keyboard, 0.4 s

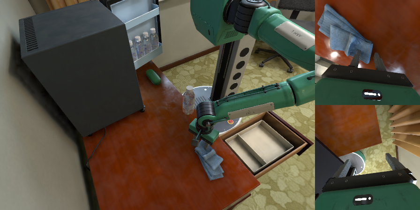R -237 509 1283, 0 100 0, -32 0 95, 110. L 130 711 388, 0 100 -1, -75 0 67, 41. Base. Camera 1498, -7 75 66, 100 9 0

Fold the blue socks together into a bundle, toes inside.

L> d1 f6 s1 x9
